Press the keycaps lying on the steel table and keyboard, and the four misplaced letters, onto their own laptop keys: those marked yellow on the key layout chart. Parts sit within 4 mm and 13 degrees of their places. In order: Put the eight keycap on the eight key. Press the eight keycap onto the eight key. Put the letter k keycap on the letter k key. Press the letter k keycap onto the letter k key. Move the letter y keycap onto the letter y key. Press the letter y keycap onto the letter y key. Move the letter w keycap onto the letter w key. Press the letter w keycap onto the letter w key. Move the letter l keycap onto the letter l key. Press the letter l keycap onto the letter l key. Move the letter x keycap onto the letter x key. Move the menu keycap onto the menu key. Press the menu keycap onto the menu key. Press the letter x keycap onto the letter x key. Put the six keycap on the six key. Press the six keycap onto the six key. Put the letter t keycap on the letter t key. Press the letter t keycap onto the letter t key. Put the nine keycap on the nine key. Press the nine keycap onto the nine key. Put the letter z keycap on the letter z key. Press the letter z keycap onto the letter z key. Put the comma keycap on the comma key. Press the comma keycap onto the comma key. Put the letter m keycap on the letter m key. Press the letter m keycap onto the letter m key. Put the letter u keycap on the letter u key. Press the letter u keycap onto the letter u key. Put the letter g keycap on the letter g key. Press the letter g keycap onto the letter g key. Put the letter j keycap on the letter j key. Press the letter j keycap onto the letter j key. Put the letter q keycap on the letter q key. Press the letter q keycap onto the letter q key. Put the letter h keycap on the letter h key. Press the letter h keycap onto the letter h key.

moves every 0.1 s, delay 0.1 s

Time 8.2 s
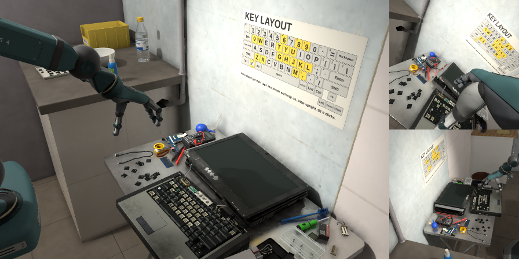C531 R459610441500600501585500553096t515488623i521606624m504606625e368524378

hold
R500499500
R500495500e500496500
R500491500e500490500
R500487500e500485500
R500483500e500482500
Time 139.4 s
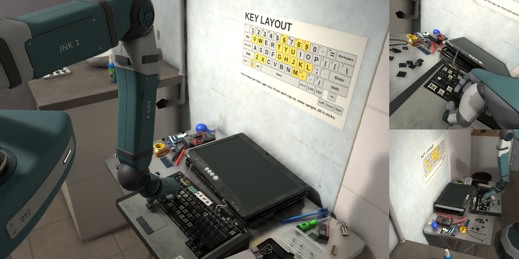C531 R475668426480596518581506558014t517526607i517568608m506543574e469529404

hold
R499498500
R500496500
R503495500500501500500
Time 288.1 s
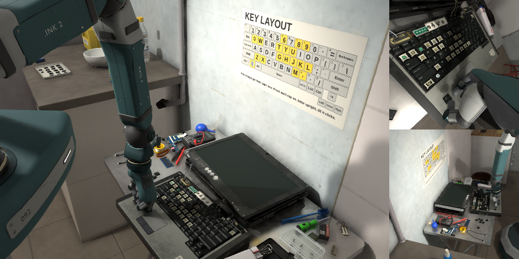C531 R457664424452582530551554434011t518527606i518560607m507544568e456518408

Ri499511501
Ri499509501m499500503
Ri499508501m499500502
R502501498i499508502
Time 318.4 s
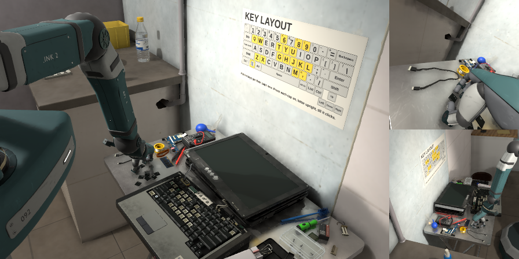C531 R452675480481597512550499586016t517525606i517568607m507544572e443543416

Rt499498501m500500502
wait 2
R501501499504506504500t500503501i501495501
R502500499506510507500
R501501499504507505500t501504500
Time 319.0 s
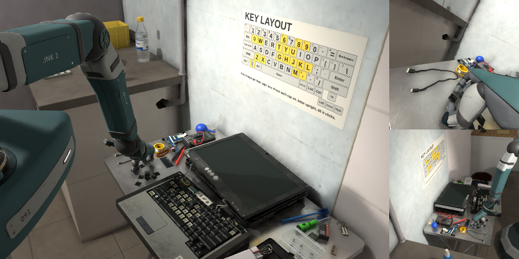C531 R452675480479596517555498583016t517524606i518566608m507544574e443543416

R500503500502503502500t500504500i500494500
Rt500504500i500494499
R501502500i500494500
Rt500503501i501495500
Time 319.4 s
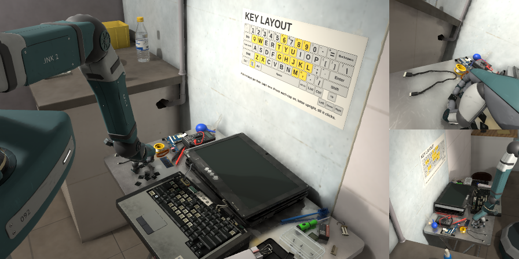C531 R452675480476595520559498581008t518529606i518559608m507544574e443544416

Rt500504501i501495500
Rt499501500i500498499m500500499
R500502500t499501499i500498498m500500497
R500499500
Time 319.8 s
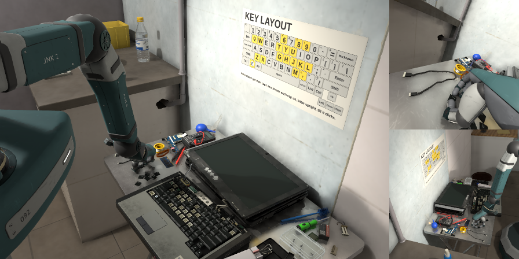C531 R452675480476595520559497581006t518530607i518558609m507544574e443544416

R500494500m500500497
R500485500m500500497
R500479500
R500485500
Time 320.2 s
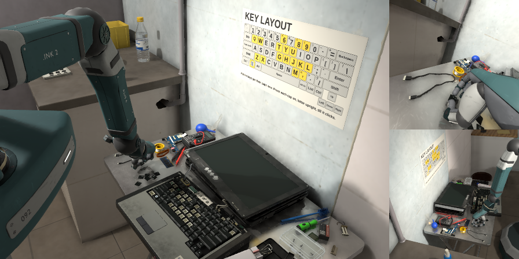C531 R452670480476595521559497581007t518530606i518558608m507544570e443540416

hold
hold
hold
R501489492496494496500
R502479483492489492500
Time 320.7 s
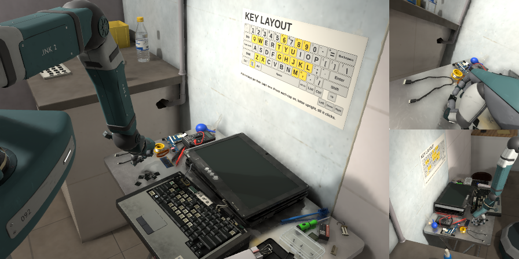C531 R452668480476595520559497581007t518530606i518558608m507544569e443537416

R502482480491487490500
R501491480491486491500
R501497481491486491500
R501499481491486491500
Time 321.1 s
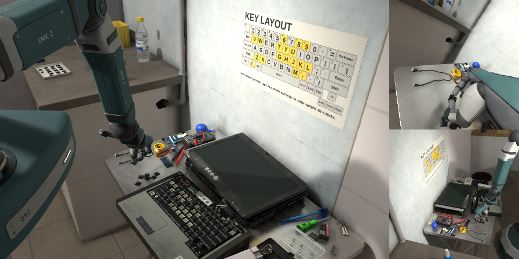C531 R453662471487599505543501590007t517530606i518558608m507544569e444526415

R501499480492486492500
R501500480491485492500
R502500481491485492500
R502500480492485493500
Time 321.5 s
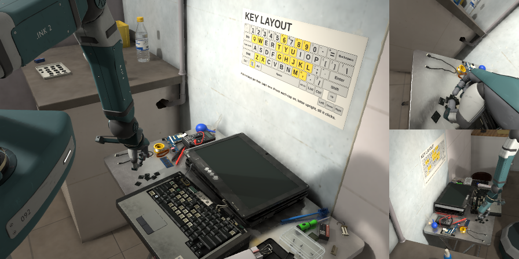C531 R454661462501600491523509597007t517530606i518558608m507544569e444522414

R501500480492485493500
R501500480492485494500
R502499481492485494500
R502500480491484494500
